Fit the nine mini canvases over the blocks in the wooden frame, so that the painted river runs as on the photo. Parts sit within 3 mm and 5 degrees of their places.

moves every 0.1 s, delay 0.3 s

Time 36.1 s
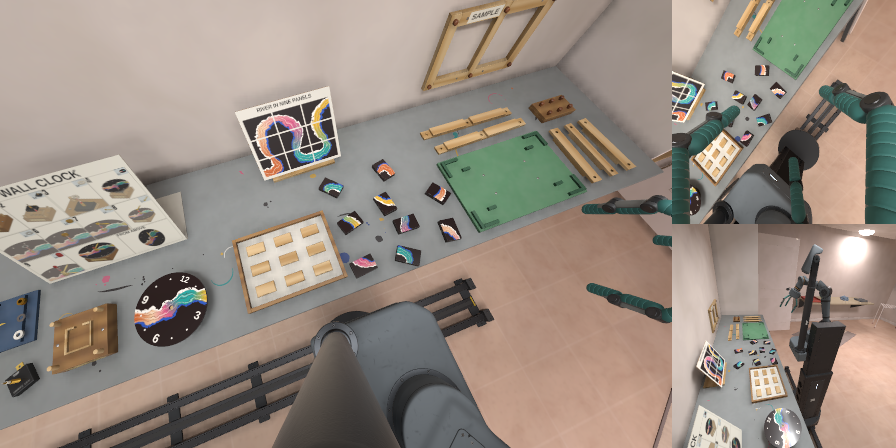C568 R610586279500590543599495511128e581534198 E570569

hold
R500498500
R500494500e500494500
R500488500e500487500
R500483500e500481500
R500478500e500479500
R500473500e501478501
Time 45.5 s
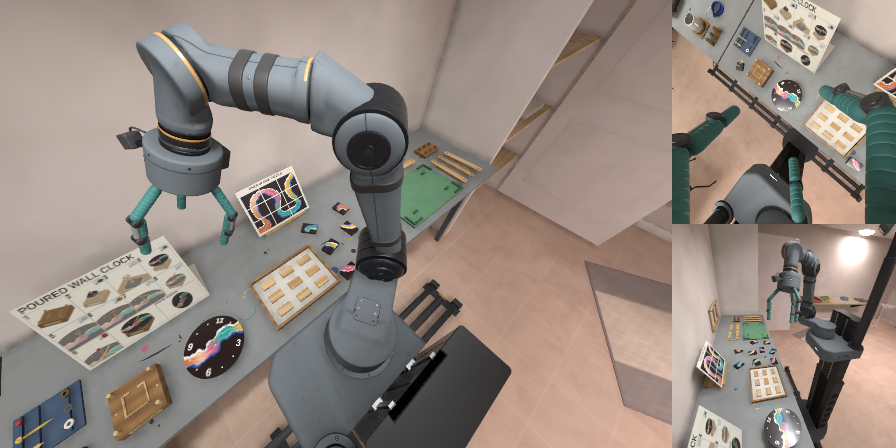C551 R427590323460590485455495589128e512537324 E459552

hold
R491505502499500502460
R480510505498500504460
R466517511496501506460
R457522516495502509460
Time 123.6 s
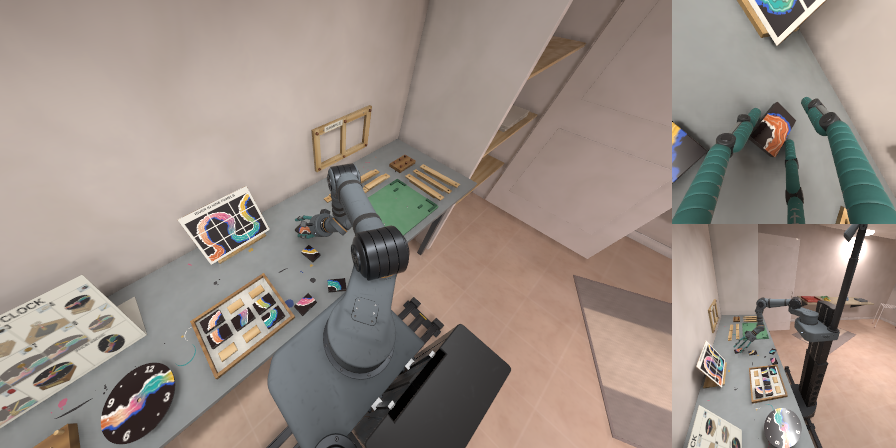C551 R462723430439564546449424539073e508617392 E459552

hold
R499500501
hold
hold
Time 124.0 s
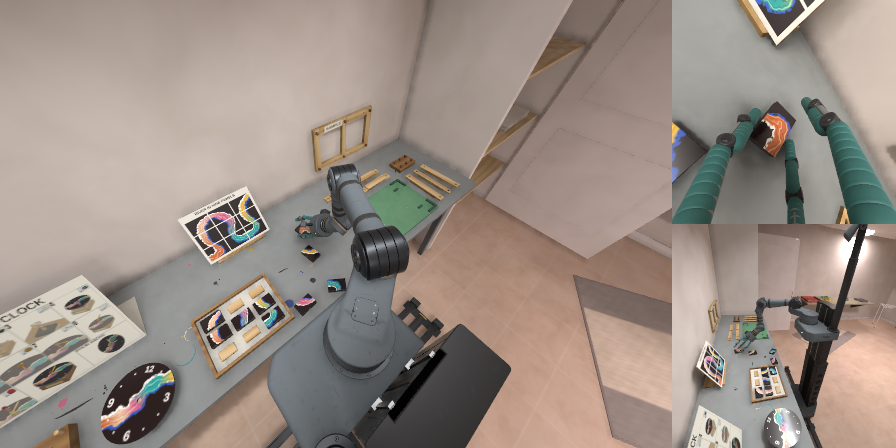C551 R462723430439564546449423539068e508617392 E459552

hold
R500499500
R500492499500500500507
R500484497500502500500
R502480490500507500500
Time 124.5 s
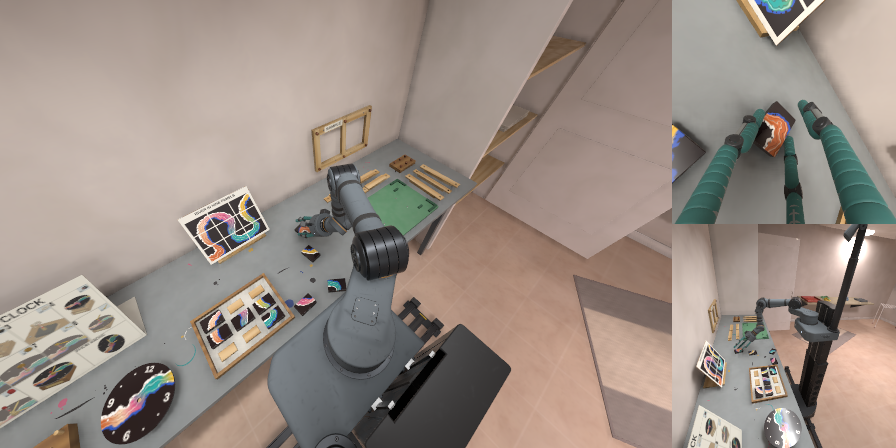C551 R462723431439564546449424539060e508616392 E459552

R503479483500511500500
R504482477500515500500
R504486473500518500500
R505489472501519500500
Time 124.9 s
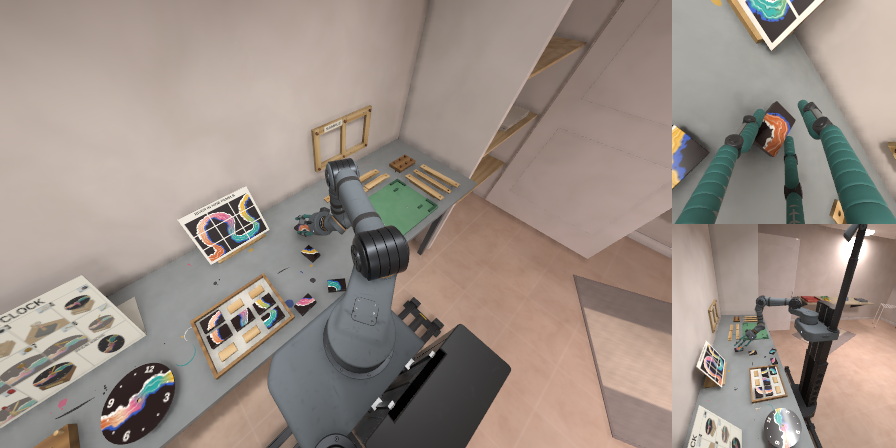C551 R462716428442564550452424542060e503608391 E459552

R505491472501519499500
R505492472501519499500
R506493472501520499500
R506494472501520499500
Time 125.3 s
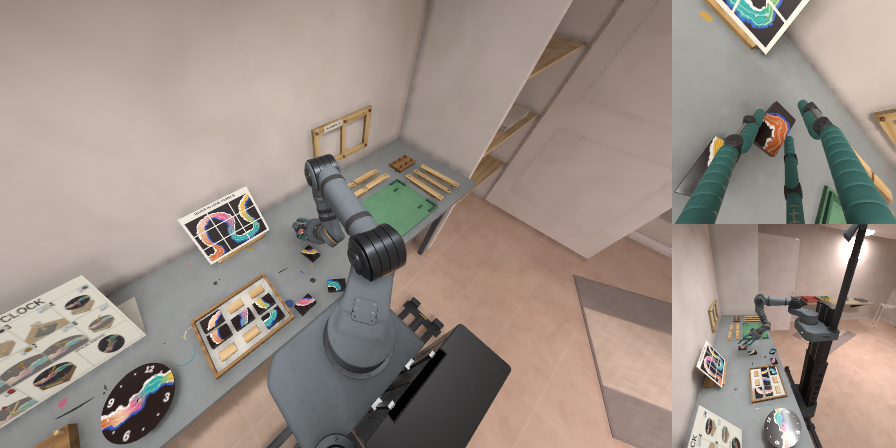C551 R464710416456564563464424554060e484606384 E459552

R505494472501520499500e437504443
R505495473501520499500e444500436
R506496472501520500500
R506496471501520500500e462494436
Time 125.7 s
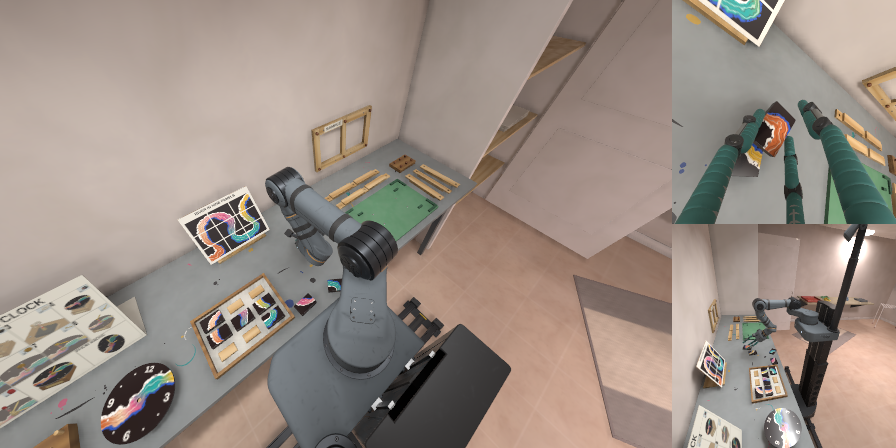C551 R466707404476565572480424562060e458608366 E459552

R505496471501520499500e473488437
R505498471500520499500e480486447
R506498471500520500500e482489457
R505500471499519500500e479491467
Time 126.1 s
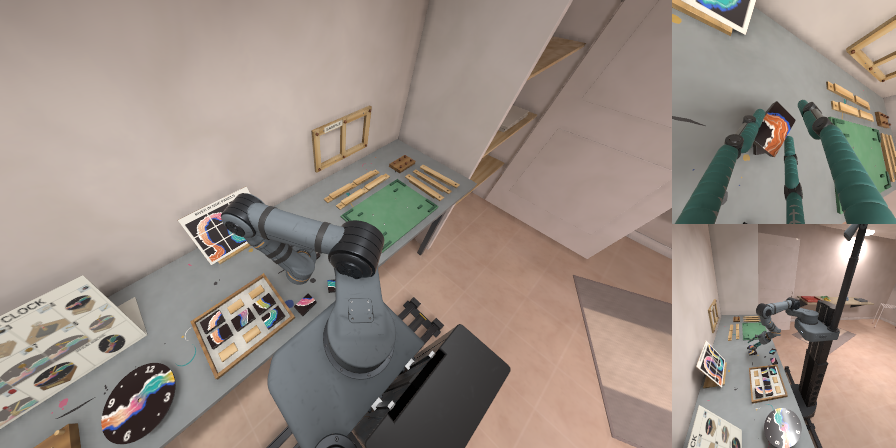C551 R468705392497564577498423564060e442605339 E459552

R504501471499519500500
R504501471500520500500
R505501470500520500500
R505502470499519500500
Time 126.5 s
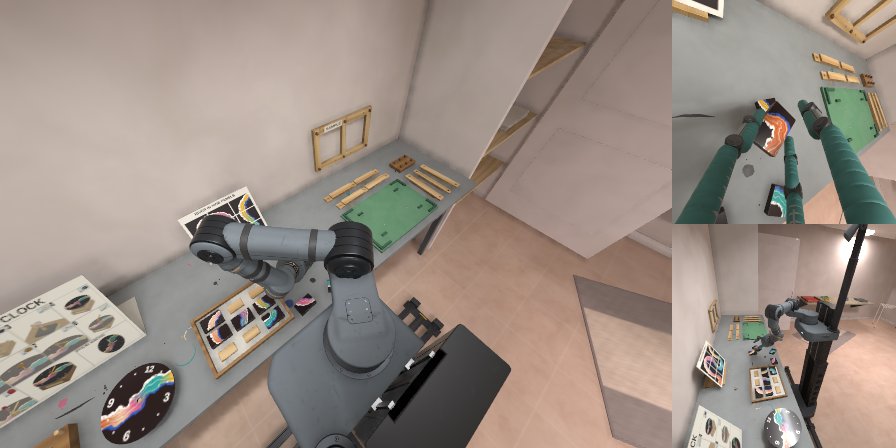C551 R471704378521564574518423562060e433602324 E459552

R505503470499519500500
R505505471500520500500
R504507472500519500500
R504509474500517500500
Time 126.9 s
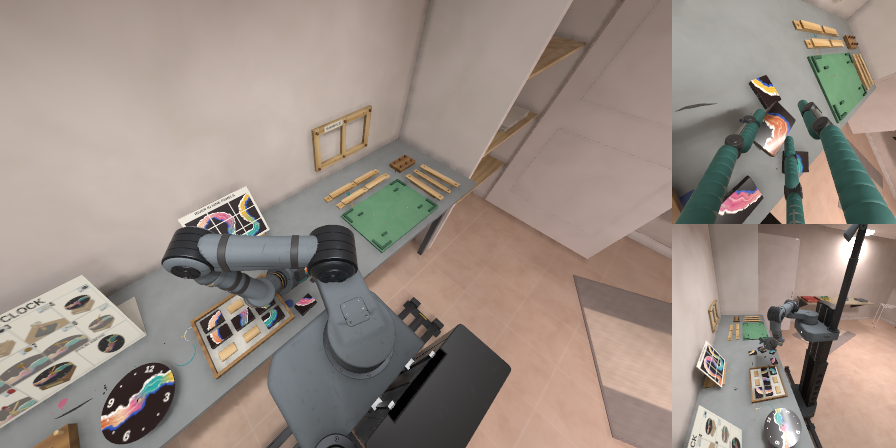C551 R472704367539564566533423555060e424601317 E459552

R504510478499514500500
R503510485499510500500
R502511492500506500500
R501507497500503500500
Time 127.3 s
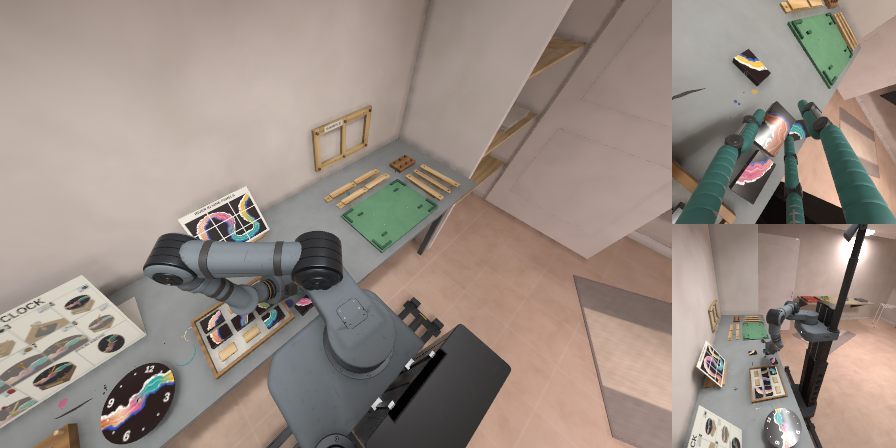C551 R474707356555564554546423545060e418604315 E459552

R500502499
hold
hold
hold
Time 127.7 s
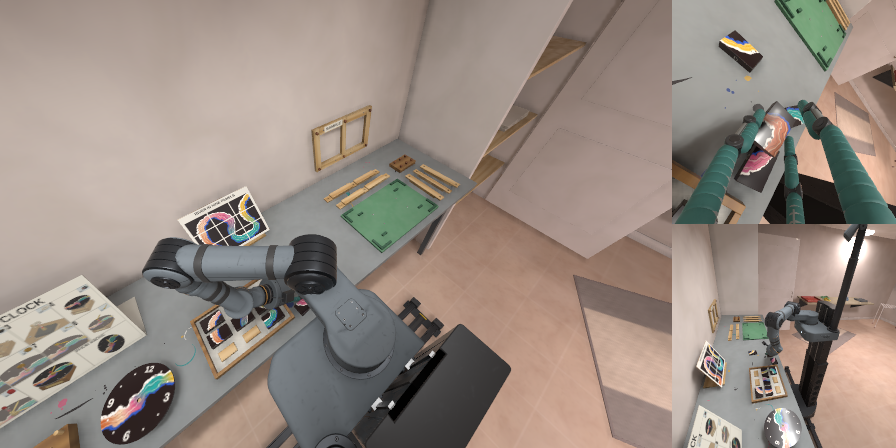C551 R475711352559564549549423541060e416607316 E459552

B500505500
B500515500
B500527500
B500537500
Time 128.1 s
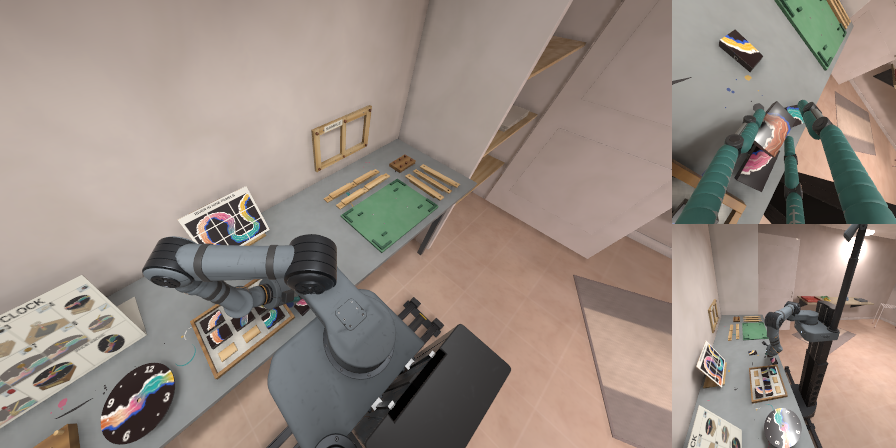C551 R474711352559564549549423541060e416607316 E459552

B501546500
B501554500
B500560500
B501564500
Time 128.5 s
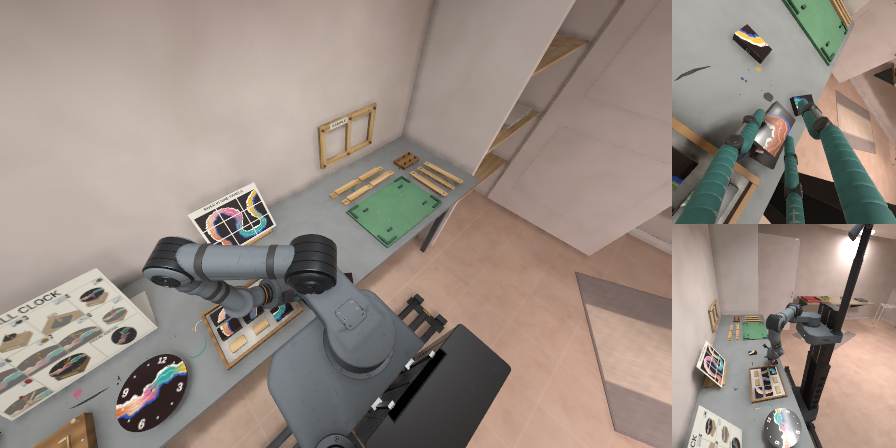C551 R474711352559564549549423541060e418607318 E459552

B501567500
B501568500
B501567500
B501563500
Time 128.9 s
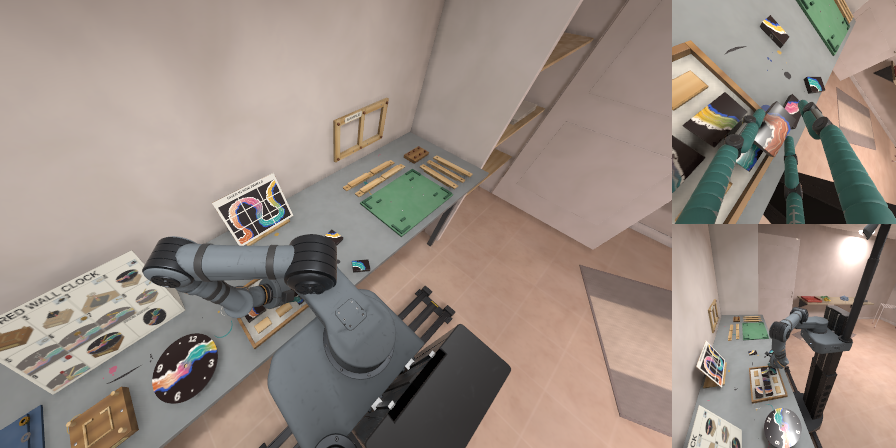C551 R475711352559564549549423541060e416607316 E459552

B501559500
B500553500
B500545500
B501536500
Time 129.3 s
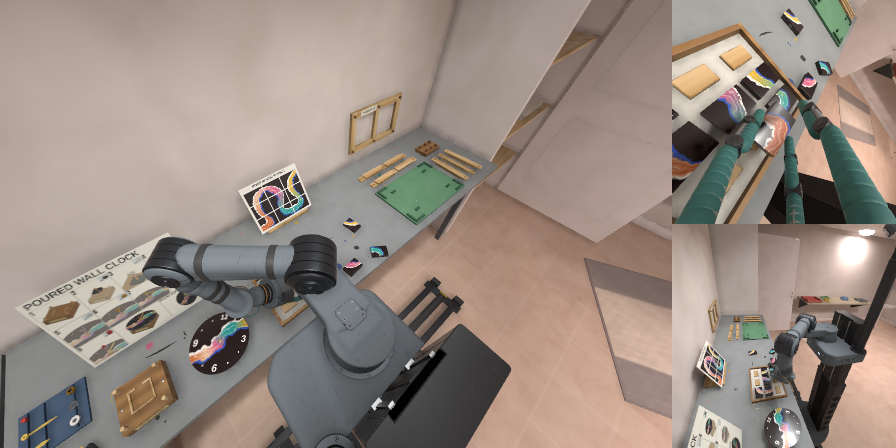C551 R475711352559564549549423541060e417607316 E459552

B501526500
B500516500
hold
hold
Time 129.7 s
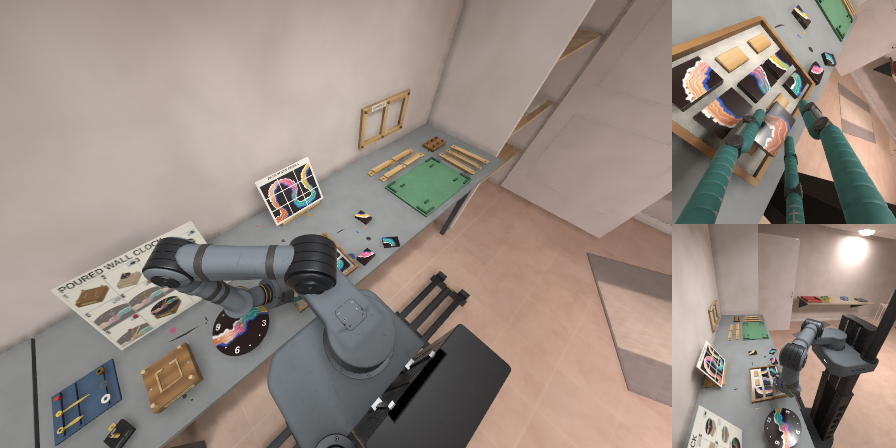C551 R475711353559564549549423541060e417607316 E459552

hold
hold
hold
hold
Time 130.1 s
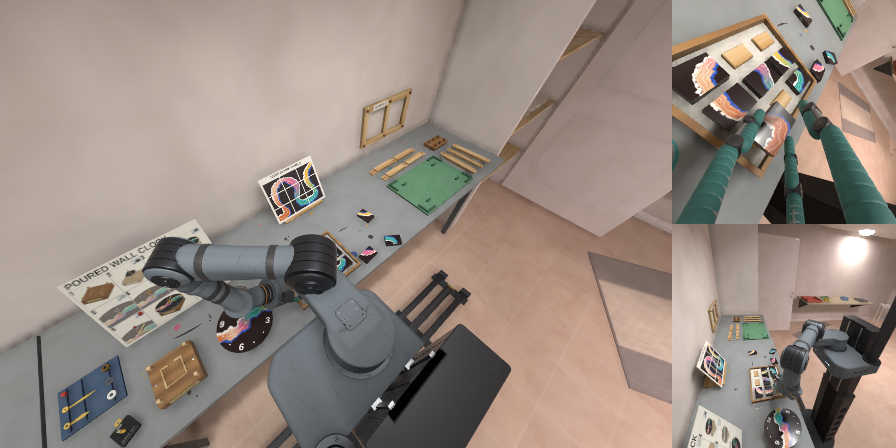C551 R474711352559564549549423541060e416607316 E459552

hold
hold
hold
hold
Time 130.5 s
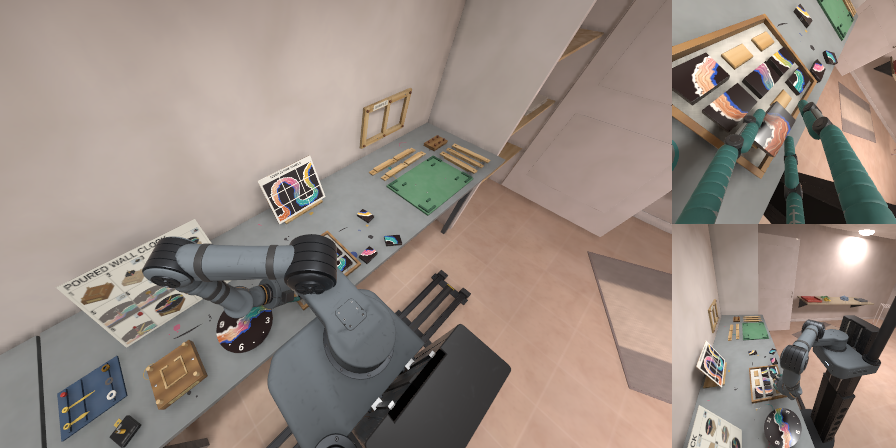C551 R475711352559564549549423541060e416607316 E459552

R498510500
R496518500500500501500
R496517500
R498512500500500501500
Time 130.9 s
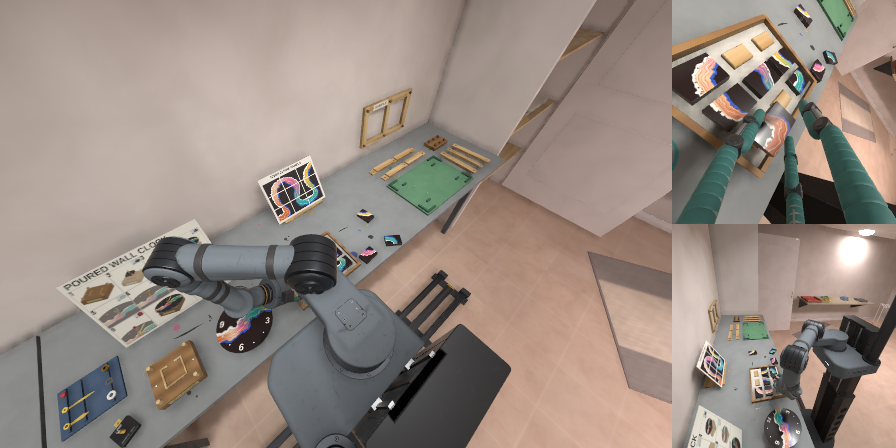C551 R474713352559564549549423541060e416608316 E459552

R500509499
R500509499
R500509500
R499508501
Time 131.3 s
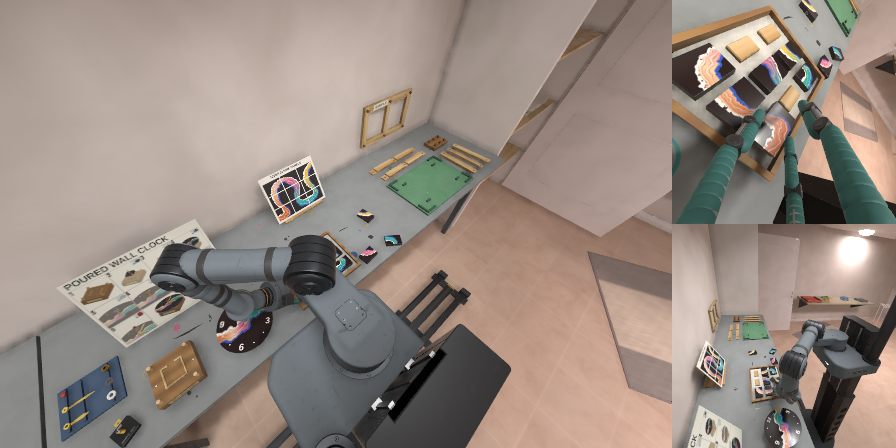C551 R474718352559564549550423541060e416614316 E459552

R500506500
R500504500
hold
R500502500
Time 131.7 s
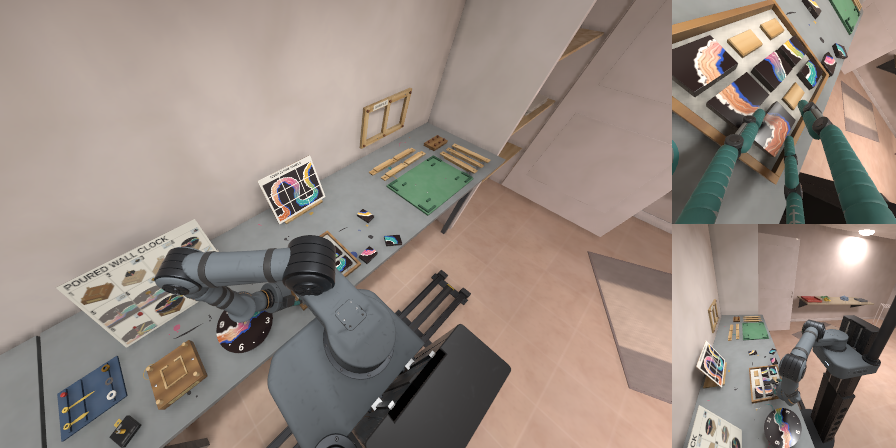C551 R474722352559564549550423541060e416617316 E459552

hold
hold
R500502500500500500510
hold
R500501500
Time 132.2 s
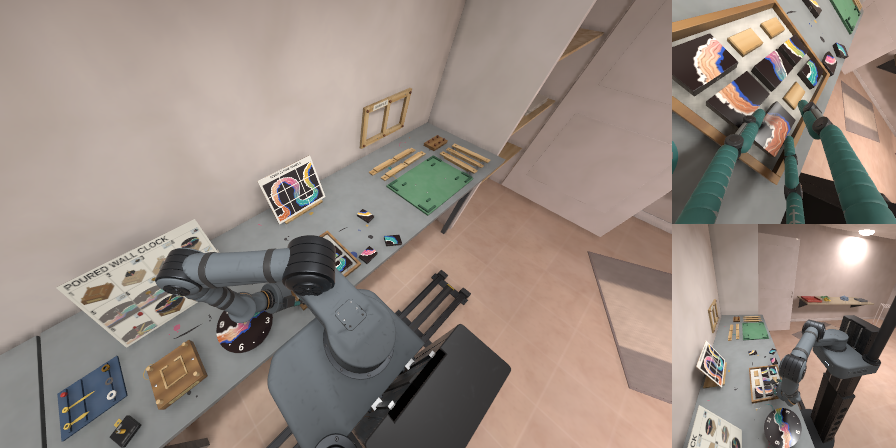C551 R473722352559564549550423541060e416618316 E459552

hold
R498497498
R494493495499500500492
R495486495
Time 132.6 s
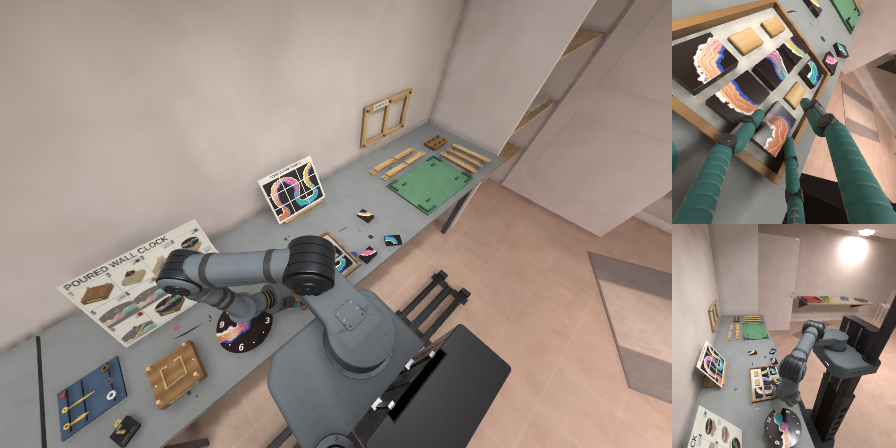C551 R473723352559564549550423541069e416618316 E459552

R502478501
R517475512500499500500
R533479524
R543485531500498500500
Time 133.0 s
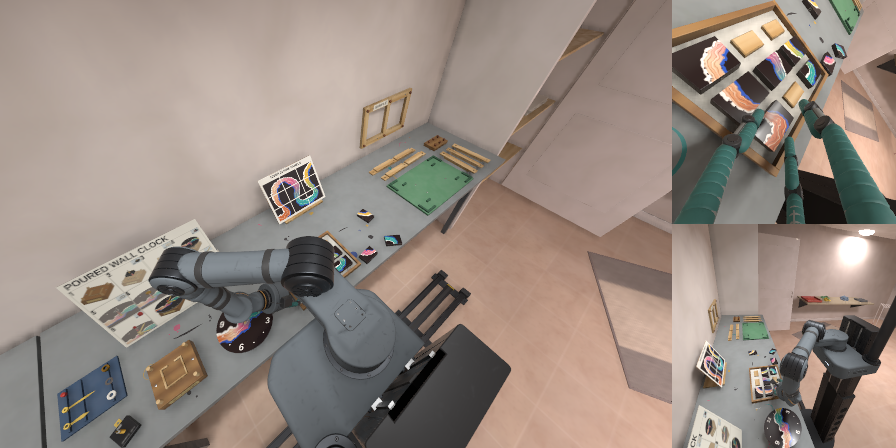C551 R473717351559565549550424541062e416612316 E459552

R545489533500498501500
R545493533500498501500
R545495533500498500500
R545497532500498500500
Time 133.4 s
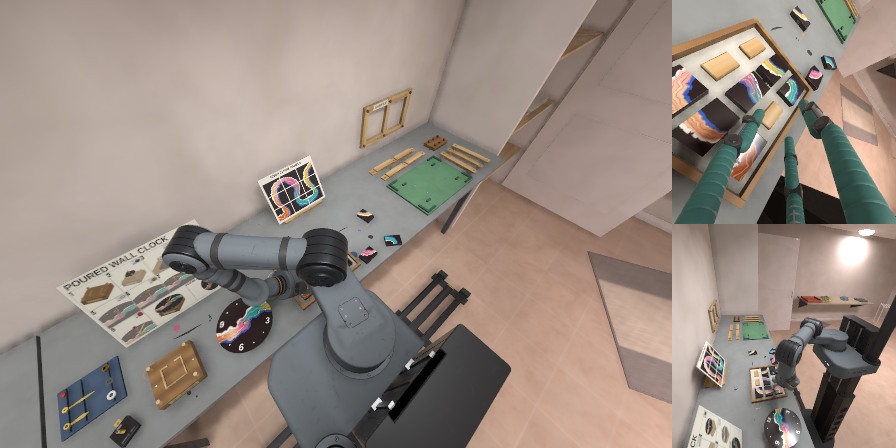C551 R489710363557566550550425543062e426606328 E459552

R545498533500498500500
R546499533500498500500
R545501533500498500500
R542503531500497500500
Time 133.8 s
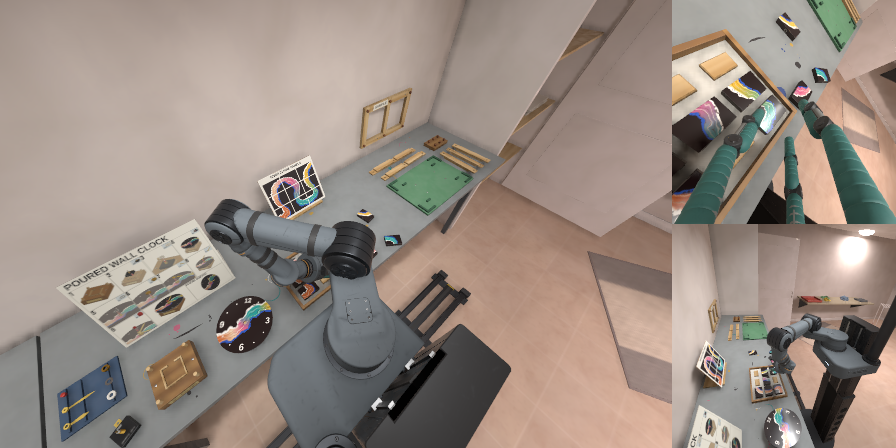C551 R508708377555566551549425545062e444606348 E459552

R537505528
R530506522
R520508516500499500500
R511507509
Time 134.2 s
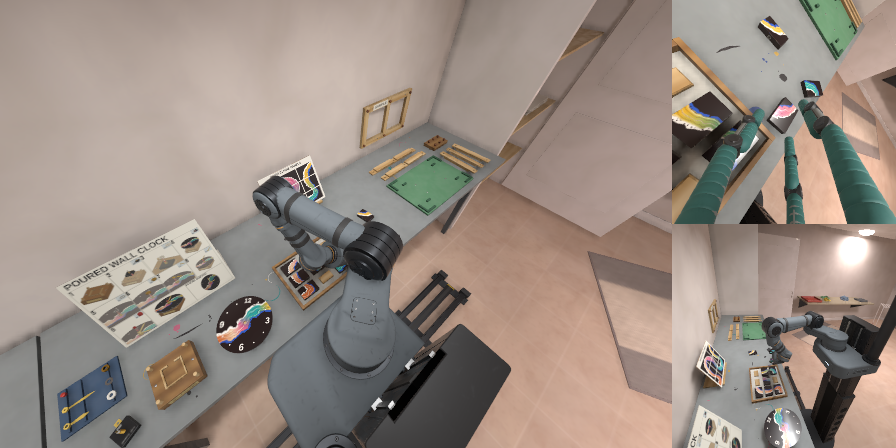C551 R528710391553567552548426547062e467606367 E459552

R504503504501499500500
hold
hold
hold
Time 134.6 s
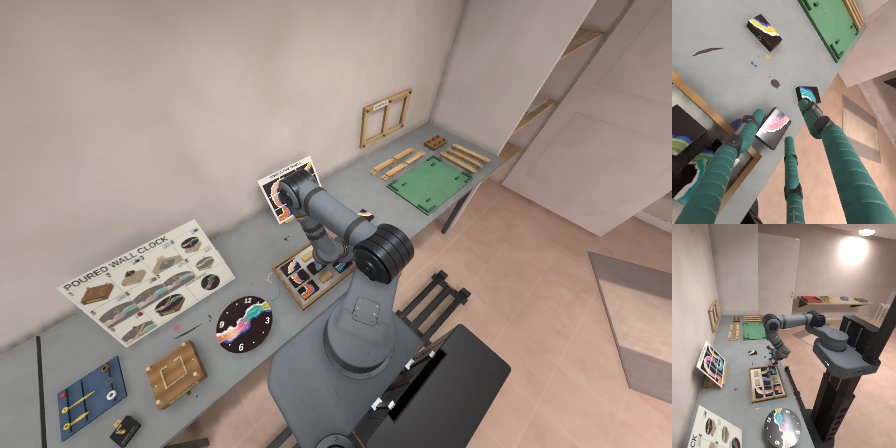C551 R533712395553567552548426547062e477609373 E459552

R509513498500500500511
R517524496500499500500
R516525498
R508519502
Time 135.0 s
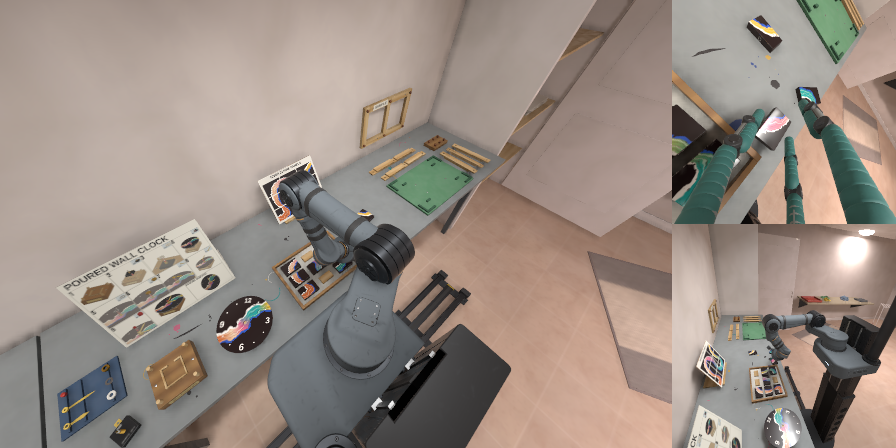C551 R534714394553567553547426547062e478611373 E459552

R503512503
R501508503
hold
R501501500
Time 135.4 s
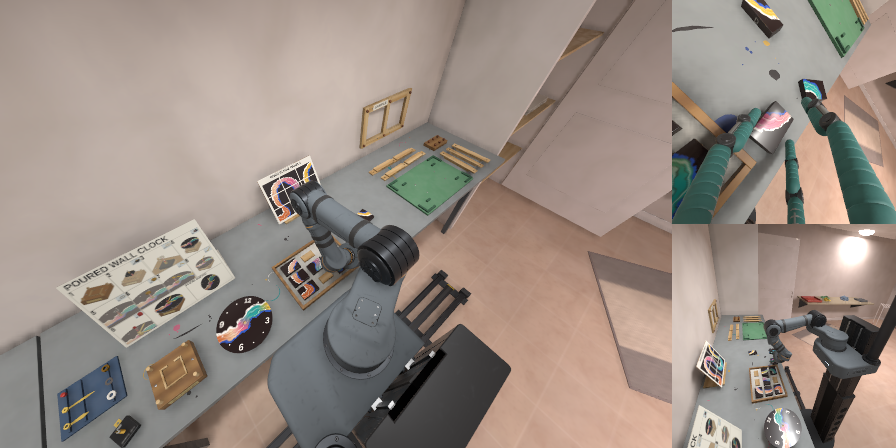C551 R539722395552567553547425547073e483620374 E459552

hold
hold
R500500501500500500484
hold
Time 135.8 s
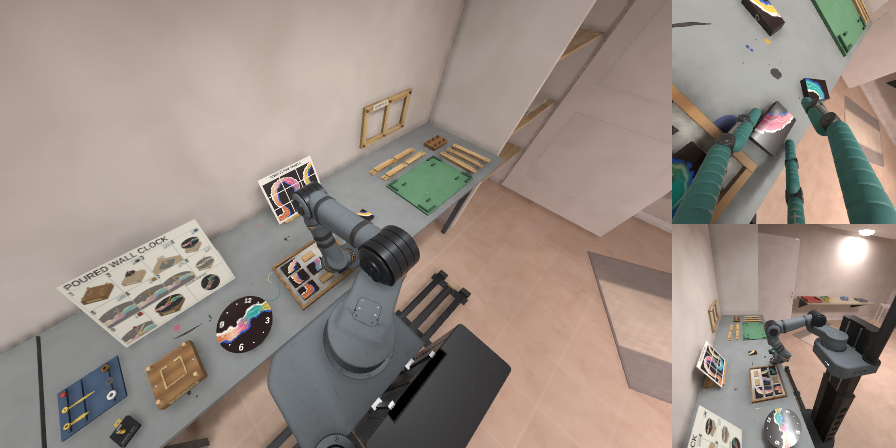C551 R539723395552567553547426547073e484621375 E459552

R501500501
hold
R500500500
R500499500
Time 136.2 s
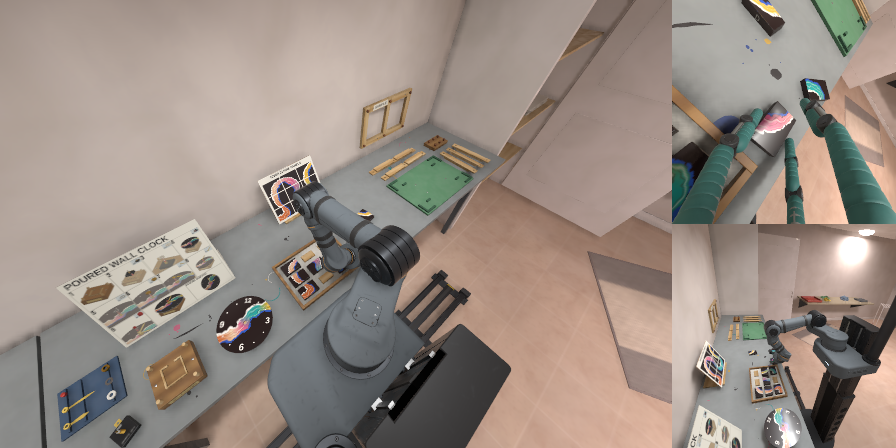C551 R539723395552567553547426547061e484621375 E459552

R499492500500499500500
R497485501500497500507
R492482502500492500500
R486483504500487500500
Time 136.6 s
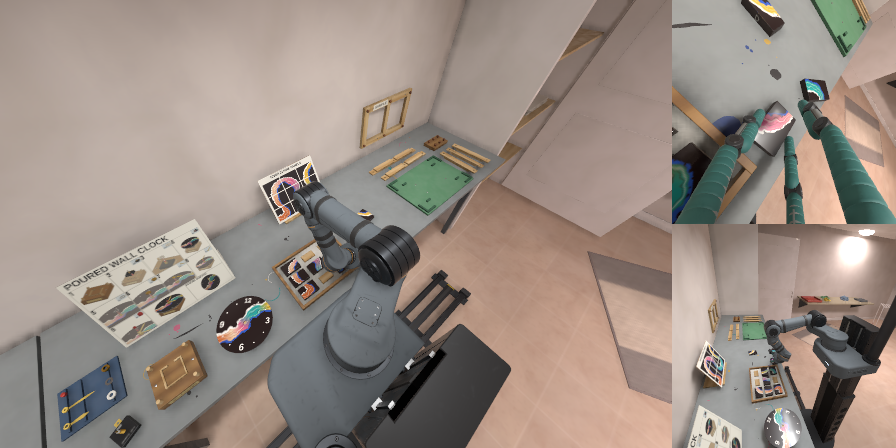C551 R539722395552567553547426548060e484619375 E459552

R480486506500482500500
R477489506500480500500
R476491506500479500500
R477493506500478500500e513496490
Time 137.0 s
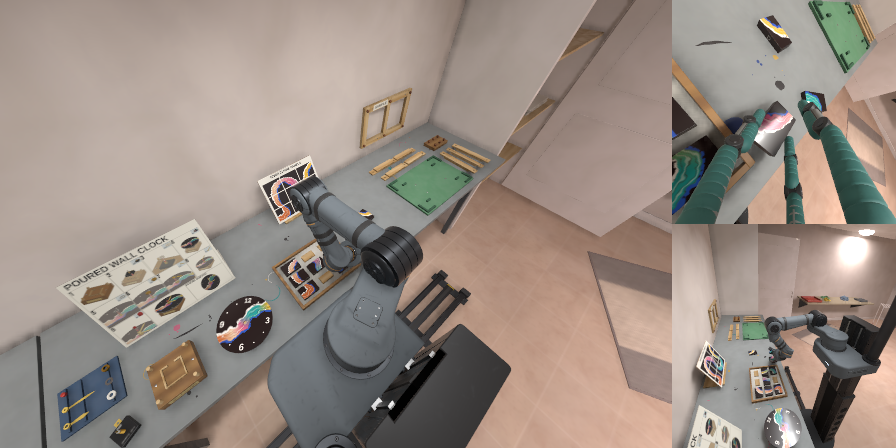C551 R534715397541567562538426556060e483614372 E459552

R478495505500478500500e518496493
R478495505500478500500e523495495
R477495505500478500500e527493499
R477496505500478501500
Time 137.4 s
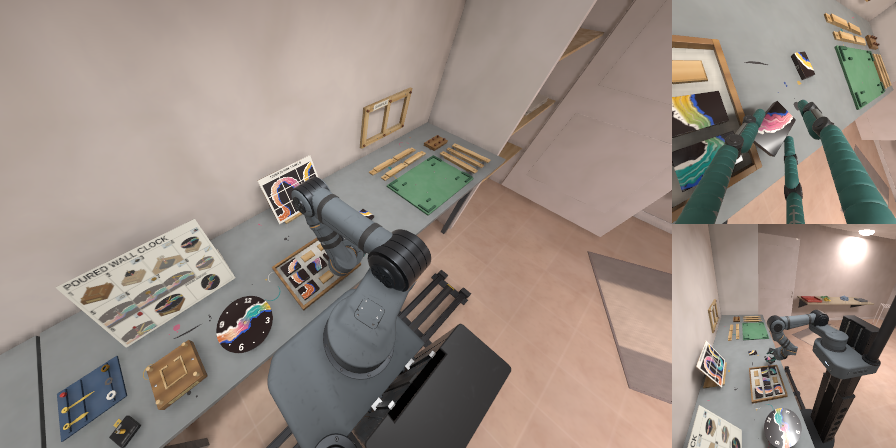C551 R522711399517567572515426565060e487612369 E459552

R478497504500478501500
R479498504500478501500
R479497504500478501500
R480497503499478501500
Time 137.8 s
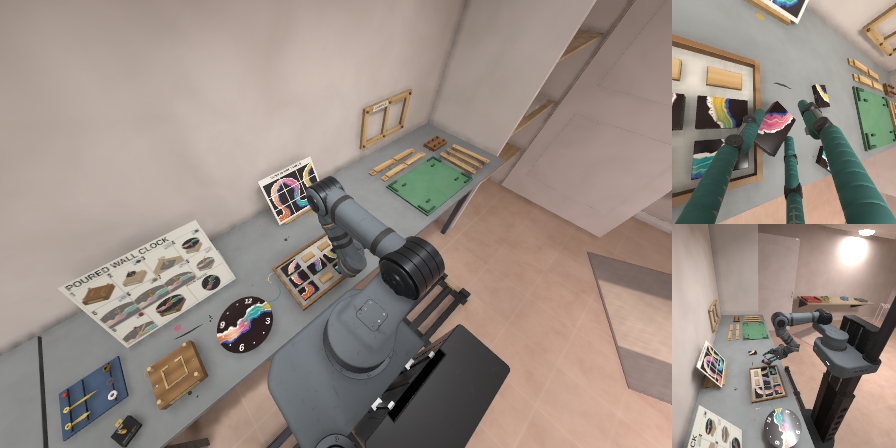C551 R514710401496567574496425567060e498611370 E459552

R480498502499478501500
R480498501500478501500
R481499501500478500500
R482499500499478500500
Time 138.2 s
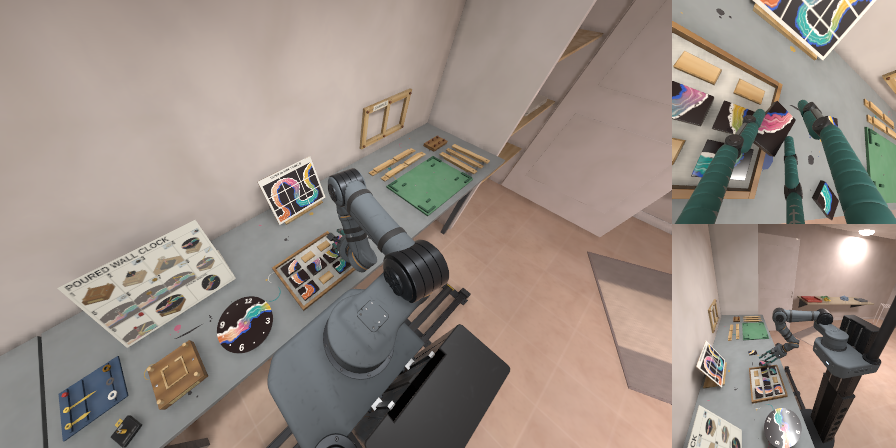C551 R505709403473567569475426562060e513608377 E459552

R481499500499478501500
R482499499499478501500
R483499498499478500500
R483500498499478500500
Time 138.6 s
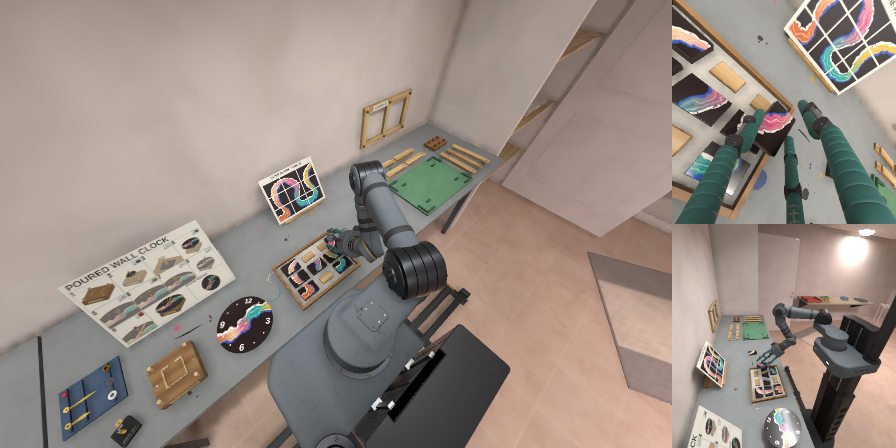C551 R496709403450566555455425549060e527605382 E459552

R483500498499478500500
R485500497500478500500
R486501496500478500500
R485501495500478500500
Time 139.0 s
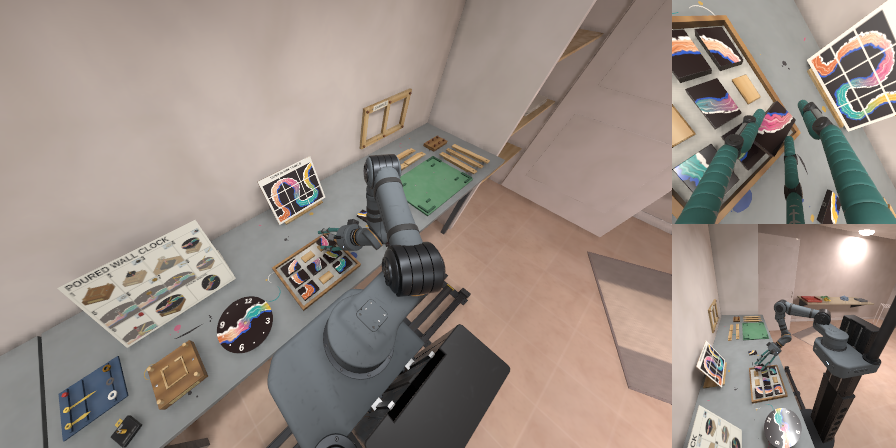C551 R489708402436566538443425535060e535601384 E459552

R485501495499479500500
R486501495500479500500
R487501494500478500500
R487501493500478500500
